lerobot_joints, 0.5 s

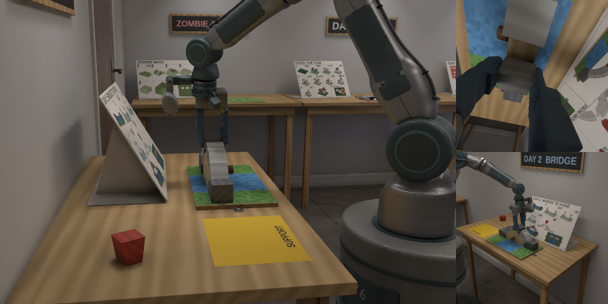R joints 63 24 99 -10 51 56, 257 -520 122, -7 -15 -99, 92 -40 -1, 44. Torso joints 39. Camera 851 572 385, -51 -83 -23, -85 52 1
{"j1.pos": 63.1, "j2.pos": 24.1, "j3.pos": 98.9, "j4.pos": -9.8, "j5.pos": 51.3, "j6.pos": 56.3, "grip.pos": 49, "t1.pos": 39.0}

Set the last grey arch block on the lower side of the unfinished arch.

{"j1.pos": 63.3, "j2.pos": 25.1, "j3.pos": 99.3, "j4.pos": -10.0, "j5.pos": 49.7, "j6.pos": 56.4, "grip.pos": 40, "t1.pos": 39.1}
